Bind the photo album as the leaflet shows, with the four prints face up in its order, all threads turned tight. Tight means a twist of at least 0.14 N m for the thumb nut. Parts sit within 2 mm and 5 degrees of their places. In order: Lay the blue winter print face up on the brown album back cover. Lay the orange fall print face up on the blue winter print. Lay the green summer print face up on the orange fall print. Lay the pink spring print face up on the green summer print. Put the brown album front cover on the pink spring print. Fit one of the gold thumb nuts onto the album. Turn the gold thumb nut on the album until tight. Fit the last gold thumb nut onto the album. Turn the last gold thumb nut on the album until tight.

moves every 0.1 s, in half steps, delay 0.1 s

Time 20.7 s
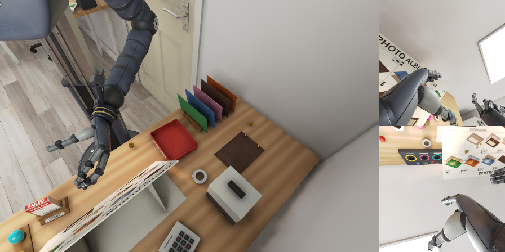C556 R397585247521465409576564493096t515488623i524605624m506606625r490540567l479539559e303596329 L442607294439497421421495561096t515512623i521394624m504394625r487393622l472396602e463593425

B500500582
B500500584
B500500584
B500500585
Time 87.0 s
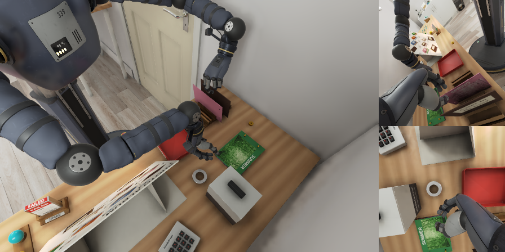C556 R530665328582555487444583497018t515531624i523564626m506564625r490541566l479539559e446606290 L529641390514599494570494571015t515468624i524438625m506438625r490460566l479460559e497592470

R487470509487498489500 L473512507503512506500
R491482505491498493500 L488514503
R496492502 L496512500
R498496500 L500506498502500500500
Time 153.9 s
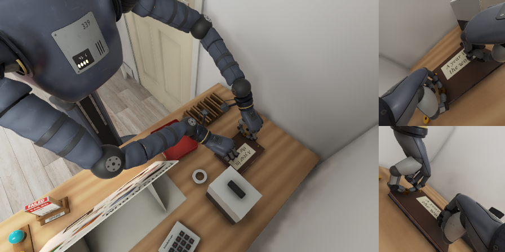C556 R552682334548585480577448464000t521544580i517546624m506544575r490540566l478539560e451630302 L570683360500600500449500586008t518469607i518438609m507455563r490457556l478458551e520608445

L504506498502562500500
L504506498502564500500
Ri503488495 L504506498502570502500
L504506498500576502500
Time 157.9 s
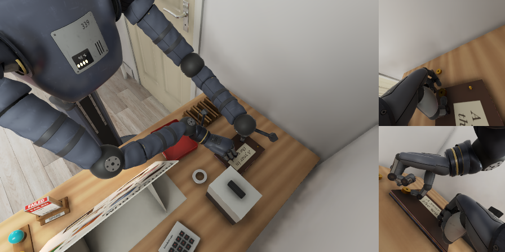C556 R551682334548585480577448464000t521544580i517549625m506544575r490540566l478539560e451630302 L569683360501600499467499406016t517475607i517431608m507457574r490460566l478461560e511624398

hold
Ri500492497
hold
Ri500493497
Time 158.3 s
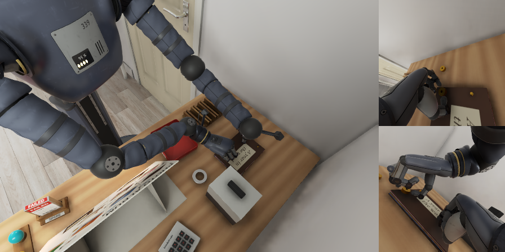C556 R552682334548585480577448464000t521544580i517548625m506544575r490540566l478539560e451630302 L569683360500600500472500404016t517475607i517431608m507457574r490460566l478461560e511623396

R502538482
R504536480
Ri500493497
Ri499496498
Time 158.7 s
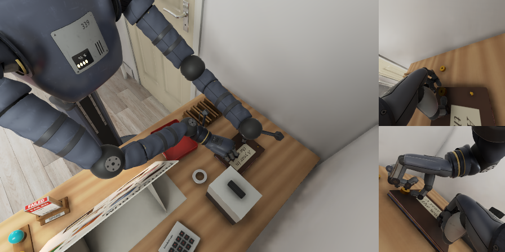C556 R552682334548585480577448464000t521543580i518545623m506544575r490540566l478539560e451630302 L569683360500600500472500404016t517475607i517431608m507457574r490460566l478461560e511623396

R498538484
Ri499497499
Ri499498499 Lt500493500i500505500
Lt500490500
Lt500492500i500505500
L504504496500502500500t500504500i501505500
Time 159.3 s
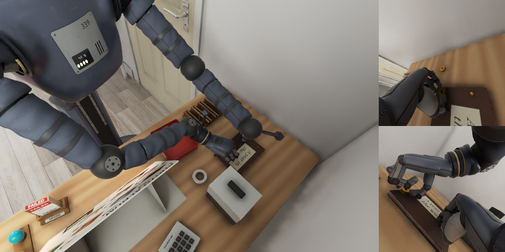C556 R552682334548585480577448464000t521544580i518545624m506544575r490540566l478539560e451630302 L569683360500600500472500404008t517469607i517436608m507457574r490460566l478461560e511623395

L506506501502504500500t500505499i500501499
Lt500497496i501507496m500500499r500500499l501499499
Ri498498499 L504506496500504502500t501485493i503514492m500500497r500500497l501500497
Ri498499499 L505504494500504502500t503476488i505520487
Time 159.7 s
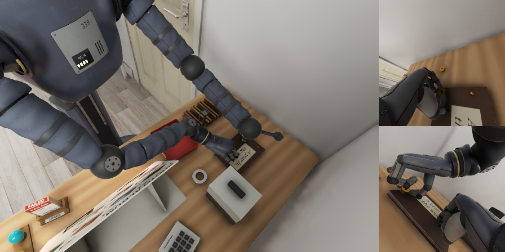C556 R552682334548585480577448464000t521544580i518545624m506544575r490540566l478539560e451630302 L569683360500600500470500405009t517471606i518439607m507457573r490460565l479461559e511624396

L504504496500510500500t503478489i504520488m500500497r500500497l501500497
Ri498500499 L504506496500524500500t503477488i504522487m500500497r500500497l501500497
Ri497503500 L504506498500546502500m500500497r500500497
Ri497501500 L506506499500578502500m500500497r500500497l500500498e503514587
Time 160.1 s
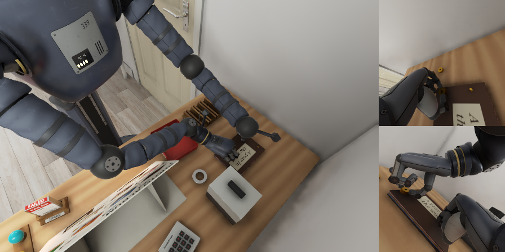C556 R552682334548585480577448464000t521544580i518546624m506544575r490540566l478539560e451630302 L569683360501600500457500410007t517470607i518438608m507457569r490460561l480461555e510625399

Ri497502500 L506508499500600500500t503479488i504520487m500500497r500500497l500500498
Ri497502500 L506508499500610500500t503480488m500500497
Ri497503500 L506508499502612502500t503482489i504518488m500500497r500499498l500499498e512482616
Ri496503500 L506508499502612502500t502483490i503518489e515468608
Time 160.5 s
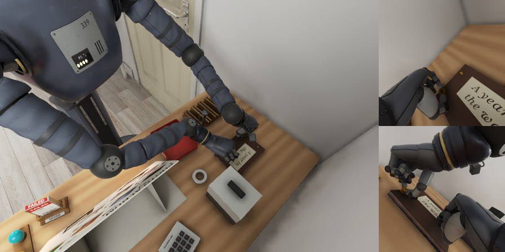C556 R552682334548585480577448464000t521544580i517547624m506544575r490540566l478539560e451629302 L570683360501600500408500462007t517470607i518438608m507457566r491460558l479461553e511627420

Ri496504500 L504508498500610502500i504517490m500499498e514458596
Ri496504501 L504508498500610502500t501484491r499499499l500499499e518450582
Ri496505501 L504508498500606502500t502484491m500499499e524446561
Ri495505501 L502508498500590502500t502485491i504516490m500499499r499499499l500499499e528444537
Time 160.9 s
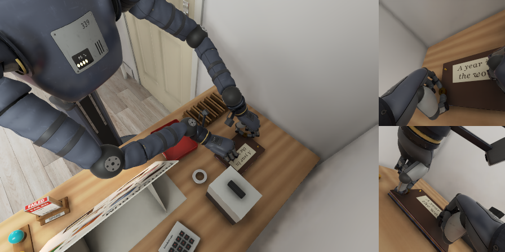C556 R552682334548585480577448464000t521544580i517548625m506544575r490540566l478539560e451630302 L570683360500600501409500542008t517469607i518438608m507456563r490459557l479459552e515618440

Ri496504500 L502508498500576502500r500498499e528448519
Ri496505500 L502508500500568502500e528454505
L504508500500562502500e522466496
Ri496503500 L504508500500560502500
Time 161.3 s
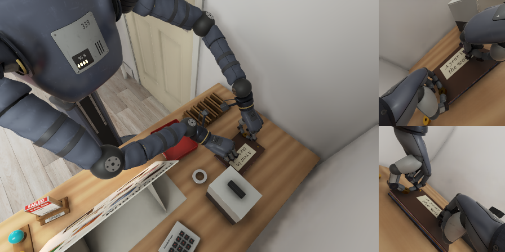C556 R552682334548585480577448464000t521544580i517549625m506544575r490540566l478539560e451630302 L570683360500600500445500584008t517469607i518438608m507455563r490457556l478459551e521607445

Ri496504500 L504508500500558500500t502484491i504518490
Ri496504500 L506508501500560500500
Ri496504500 L506508501502568502500
Ri496504500 L504508500502576502500
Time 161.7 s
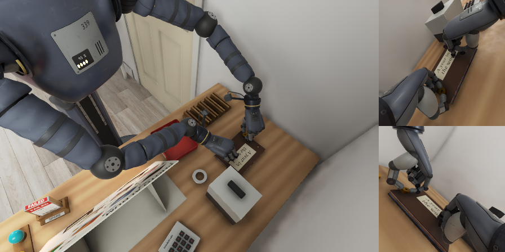C556 R552682334548585480577448464000t521544580i517550625m506544575r490540566l478539560e451630302 L570683360500600500494500600008t518469607i518438608m507455563r490457556l478459551e524606438

Ri496504500 L504508500500580502500
L506508501500582502500
Ri496505500 L506508501502582500500
L504506500502556500500
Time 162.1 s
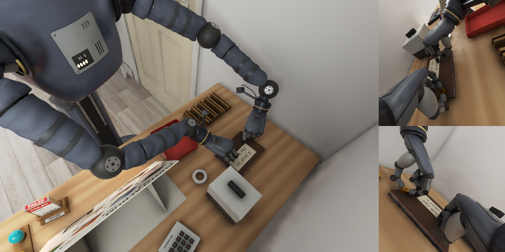C556 R552682334548585480577448464000t521544580i517550625m506544575r490540566l478539560e451630302 L570683359501600500545500589008t517469607i518438608m507455562r490457556l478459551e526608425

L504506500502524502500
hold
hold
Ri495505500 L506508501500498502500t501487494i503515492
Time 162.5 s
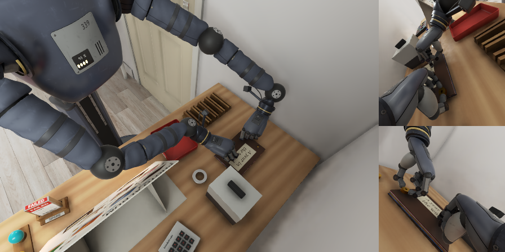C556 R552682334548585480578448464000t521544580i517550625m506544575r490540566l478539560e451630302 L570683359500600500561500580008t517469607i518438608m507455562r490457556l478459551e527606414

L506508501500496500500t500494497i501507497
Ri495505500 L506508501502490500500t500501500i500499500
L506508501502482502500t500502500i500498500
Ri496505500 L506508501500462502500t500504501i499497500e496502558
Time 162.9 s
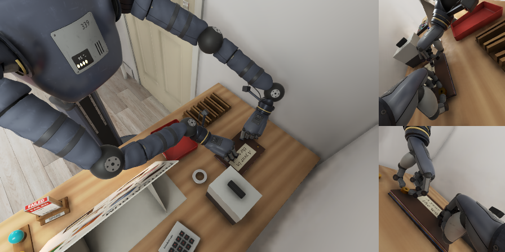C556 R552682334548585480578448464000t521544580i517550625m506544575r490540566l478539560e451630302 L570683359500600500557500582009t517470607i518437608m507455562r490457556l478459551e527607415

L506506501500442500500t500505502i499496500
L506506501500426500500t500504500i499494500m500501504r500500503l500500502
L506504499500414500500t500502499m500502507r500501504l500501503e489490589
Ri496505500 L504504498500420502500i500498499m500501508r500502507l501502506
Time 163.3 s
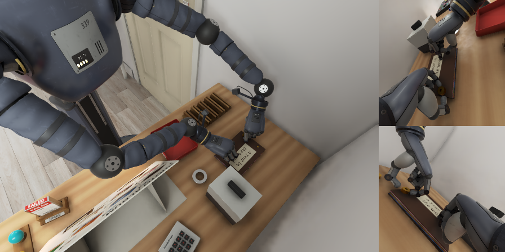C556 R552682334548585480578448464000t521544580i517550625m506544575r490540566l478539560e451630302 L570684360501600501514499599016t517475608i517431608m507456565r490457558l478459552e525607431

Ri496505500 L504504496498436502500m500500507l500501504
L504504496498446500500i500501500r500499503
Ri496506500 L504504496500448500500m500500503r500500502l500500502e508472519
L504504498500450502500r500500502
